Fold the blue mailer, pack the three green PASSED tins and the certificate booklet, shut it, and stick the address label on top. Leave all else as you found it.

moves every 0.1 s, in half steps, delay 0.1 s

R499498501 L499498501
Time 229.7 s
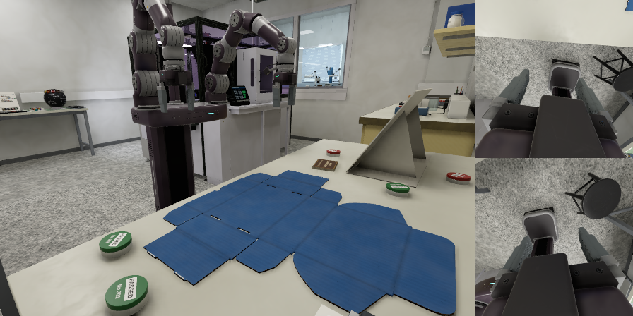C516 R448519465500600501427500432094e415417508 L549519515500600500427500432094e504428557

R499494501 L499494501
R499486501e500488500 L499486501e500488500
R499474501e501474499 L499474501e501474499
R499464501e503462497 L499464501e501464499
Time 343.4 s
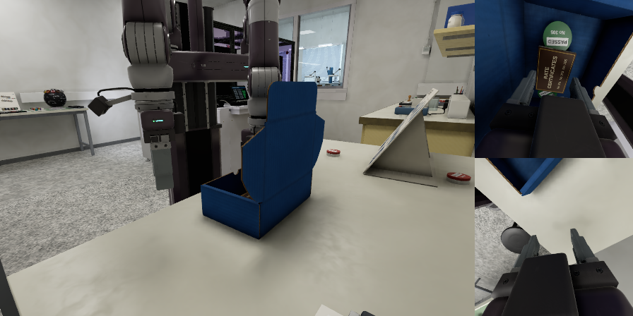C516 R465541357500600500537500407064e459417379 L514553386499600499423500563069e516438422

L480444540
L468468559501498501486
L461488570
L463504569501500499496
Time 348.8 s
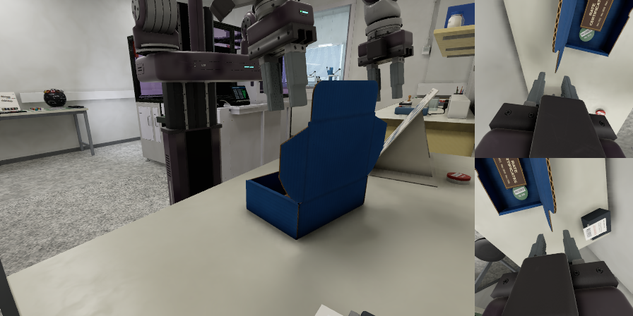C516 R519508346512598485557481420036e481403394 L584507391510598484442519580034e552403444

L499498501
hold
L499498501
hold
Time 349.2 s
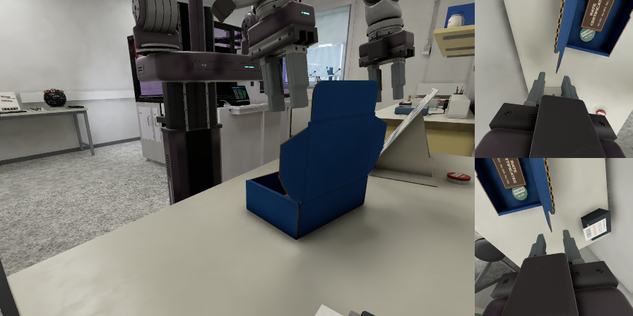C516 R519508346512598485557481420036e481403394 L584507391510598484442519580034e552403444

R500516500504500502500 L499516501503500500500
R500546500510500505500 L497546500510500505500
R500568500512500508500 L497568497512500508500
R499574499511500509500 L497574497512500508500
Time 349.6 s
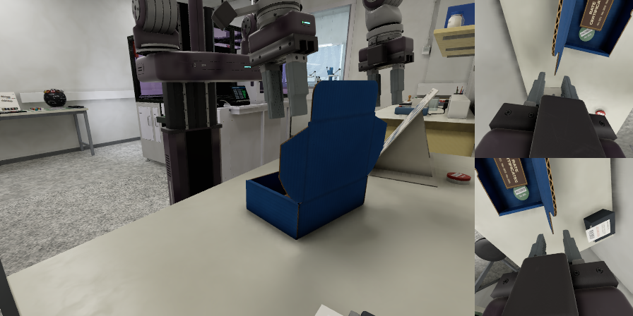C516 R519515346509599490557486419036e484410390 L584514391507599488442514580034e554411439

R499560501510500508494 L497560500511500506495
R497536506507500505500 L496536504507500505500
R495514507501500501469 L495514507503500500469
R495502507 L495502507500500500500
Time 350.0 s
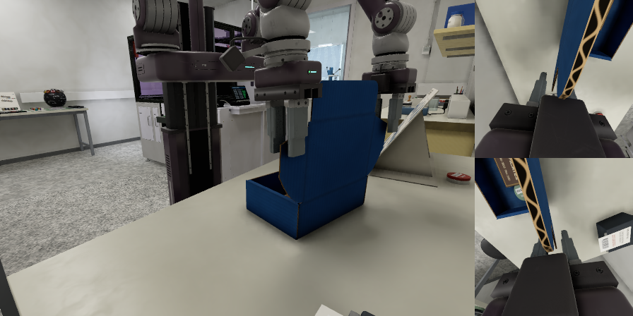C516 R520526346504600496558495419030e486418386 L584525390503600495442505581029e556418436

hold
hold
hold
hold
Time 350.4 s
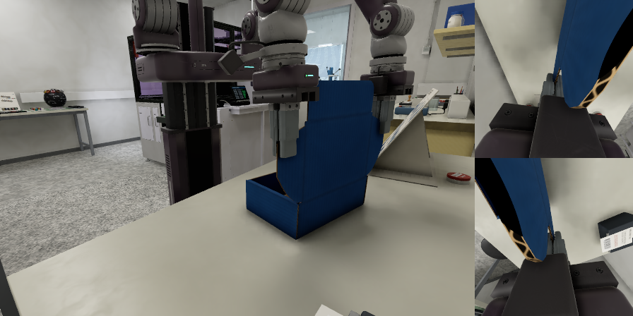C516 R519526346504600496558494419007e487418386 L583526391503600496442505581006e556419436

R495500507500514500500 L495500507500488500500
R491500514501532499500 L491500514499470501500
R488502525503552497500 L482502519497450503500
R487502533503570497500 L473502524497430503500
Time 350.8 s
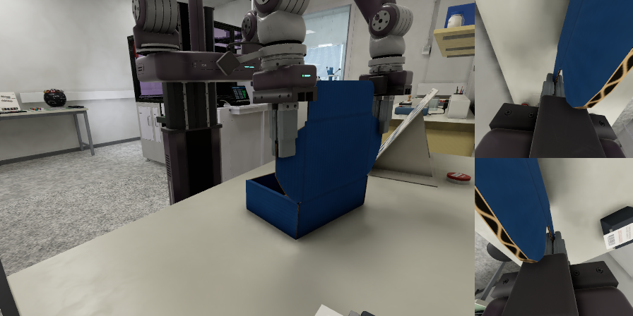C516 R518526348504600496544494410007e486417387 L582526392503600495430506571006e556417437

R492504542503584494500 L465504524497416503500
R498504548503592492500 L457504521494408505500
R503506551501596489500 L451506515488404505500
R511508550499594484500 L450508511486404505500
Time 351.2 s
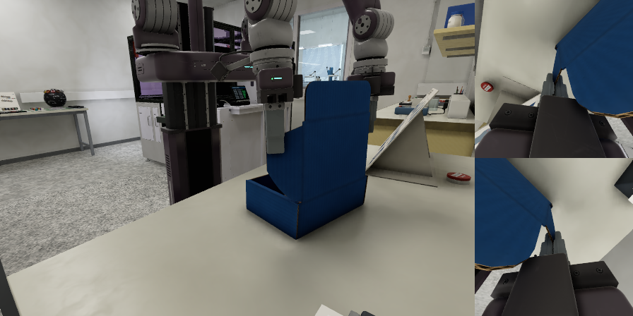C516 R516527355505600494489495401007e486414390 L576526396504600493403505523006e553414438

R516510547499590482500 L452510504484408506500
R519510542501586480500 L455512498483416508500
R517512536500572476500 L460514498478430506500
R511516530495554474500 L467516500474444505500
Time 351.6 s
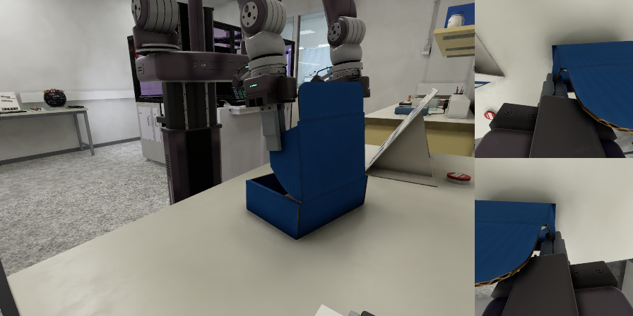C516 R518529365512599488428500431007e487411396 L566528397508598484411500455006e547411438

R503518524491532476500 L476518506474468502500
R496520522487514480500e498516510 L481520512475488496500
R496524525485506478500e504522507 L477524513473494492500
R493526525483500475500 L478526517472498493500
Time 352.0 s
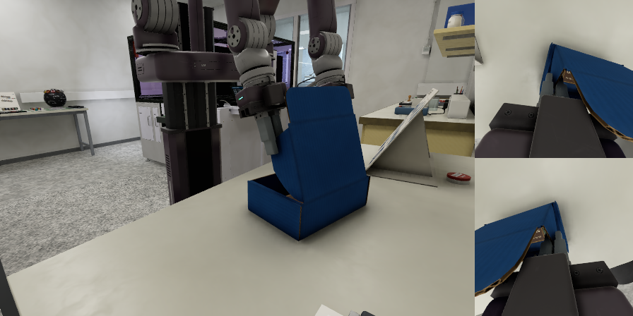C516 R519532369525594475413509451008e487412400 L562531398515593468424490435007e544412439

R489528524478498476500 L482528519471500489500
R488530519474500478500 L485530519470500484500
R488534516468502480500 L489534518470500479500
R489536515463502483500 L491536517472500472500
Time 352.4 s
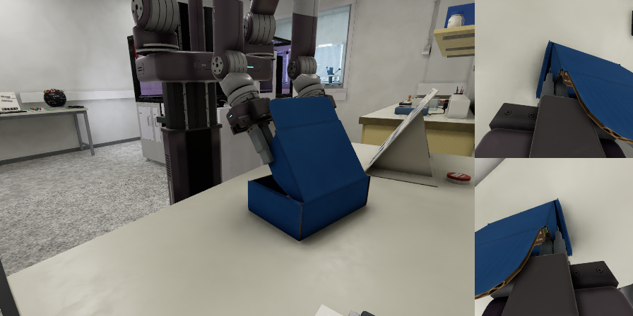C516 R517539374541580456416515448007e491425402 L558538402528580447423486438006e540425436

R488536511458500490500 L495536515475500466500
R485534508458496495500 L498534515480502464500
R487526504465494500500 L501526513489506467500
R489516502474492505500 L501516510495508474500
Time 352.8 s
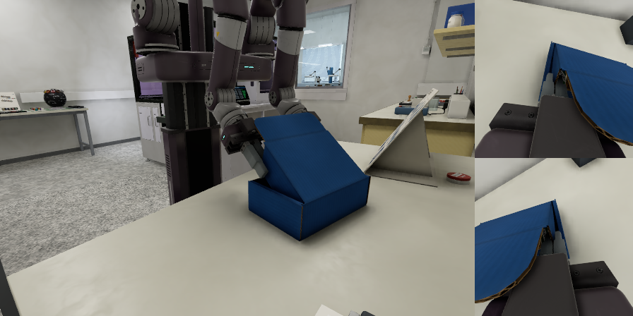C516 R515546375546563438417507445007e495441407 L558545404544562435421493440006e534441434

R494506503486494505500 L500506506499506484500
hold
R499500501 L499500501
hold
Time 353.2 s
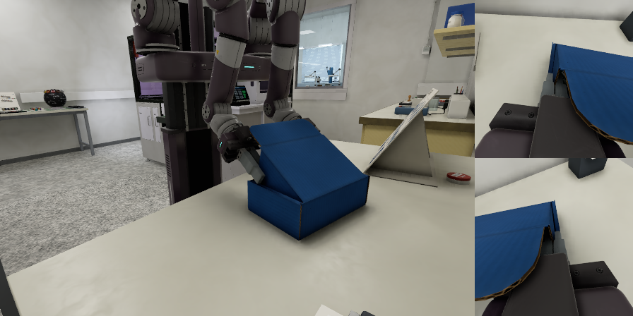C516 R513548375548556432419499442007e495447409 L558547406548556432418501442006e532447433

R500500500499500501516 L500500500500500500516
R503494500501498501500 L501494501501500501500
R504488504 L504486507504500502500
R495478515 L503468533511508503500
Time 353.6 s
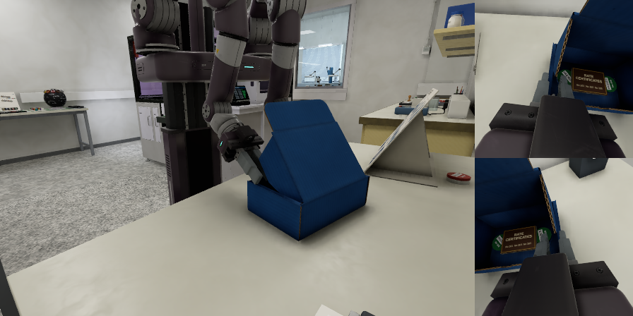C516 R514547375548557433419499441023e495447408 L558546406548557433418501443022e532447434

R482470533503498500497 L507452558520518504497
R481466542509496498500 L537452550535528500500
R487466545517494495496 L568462524551538494495
R495468545527490494500 L575466491559548487500
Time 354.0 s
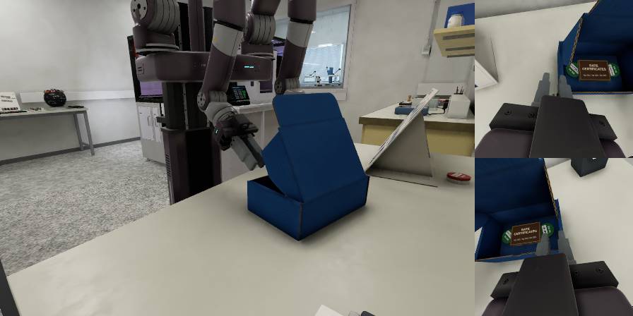C516 R511541382550560437420503439016e495440411 L564538415538570440410511457014e544432439

R501468545533488494495 L567468466559556484495
R504466543531490496500 L552470447557562486500
R507464543530492497497 L538474432553564487500
R514464542527492503500 L522484415544566492500
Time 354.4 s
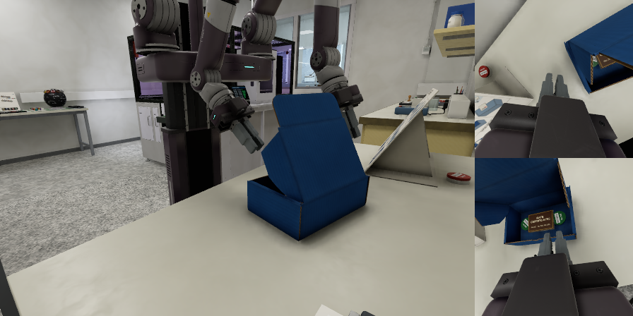C516 R511534392555570456425519437006e491427410 L578532406524589461405530508009e554414444

R518462540521494505500 L506496397537568496491
R522462536518496505500 L493504392530564497500
R526460531514496503494 L482510394526558498500
R527456524510496502500 L460518403518546499500
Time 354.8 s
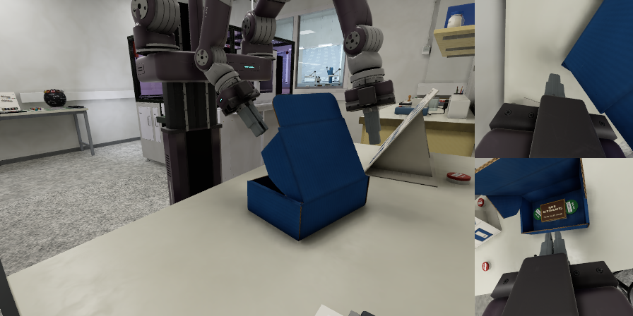C516 R515526400554578469426526438000e489413414 L579532384512597477423523559000e553418436

R529454520507496499500 L443528414511534501500
R533456513504498496500 L434540425507524502500
R536456507502498493500 L432556438506518503500
R538456506502498493500 L445578461503510503500
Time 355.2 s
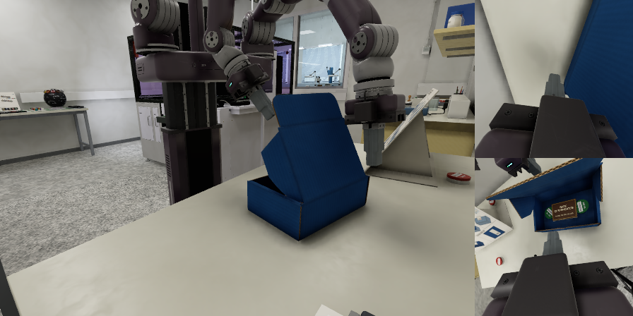C516 R522516403556579473428529438000e487402420 L567539366506599485440516578000e546435425

R535460506502498493500 L461594487500504503500
R522474504 L473576509499500501500
L478546520
L482524522
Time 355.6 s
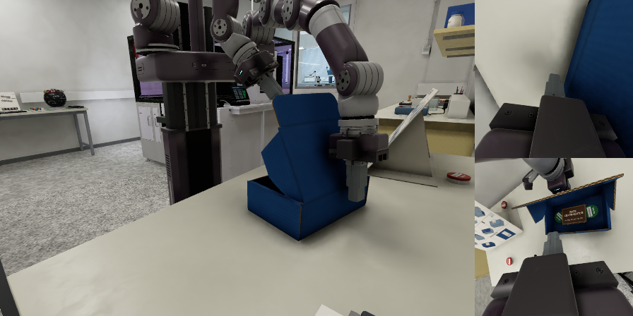C516 R528510404559577474430533437000e485397423 L559555363504599487442513580000e541453422

L486514518
R499498501 L494506511
L498500504
hold
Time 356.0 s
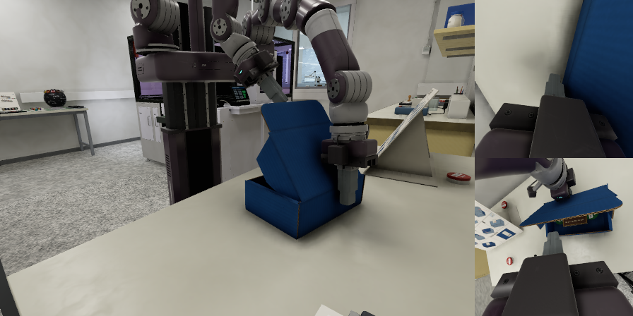C516 R528510404559577474430533437000e484397423 L557558366504599486442514580000e540453422

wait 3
R498498504
hold
hold
R500498503
hold
R500496500
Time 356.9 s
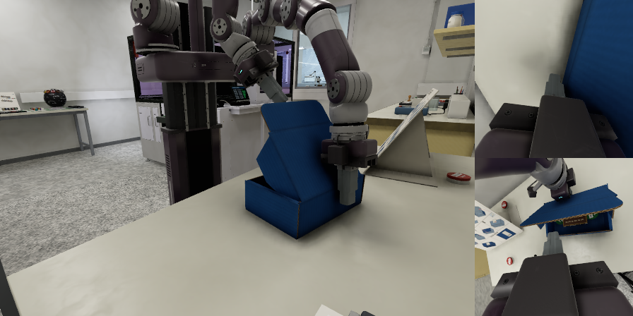C516 R528509404559577474430533437000e484396423 L557558366504599487442514580000e540453422

R505490490497500497500 L499500501499500501500
R509484478495500494500
R513482472492500494500
R511484474492502494500
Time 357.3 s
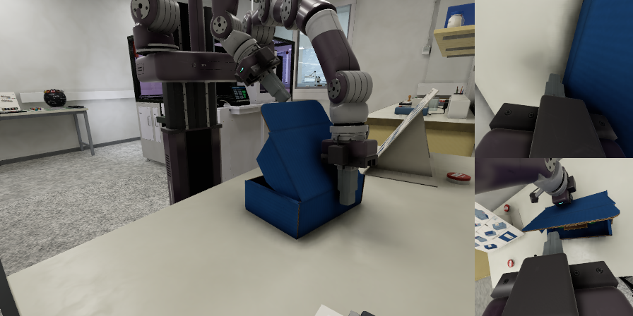C516 R529507401561574472431533436000e484396422 L557558366504599486442513580000e541453422

R508494482492502494500
R508508490
R503516497497500497500
R498518504
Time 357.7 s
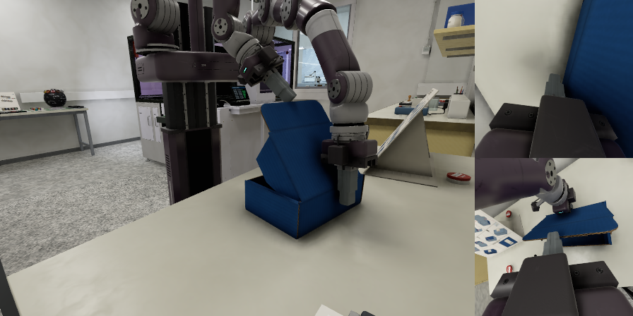C516 R531508397563571469431533435000e485398420 L557558366504599486442513580000e541453422

R494524508
R494530511503500500500 L500500500500500500500
R492534515
R491540517503498500500
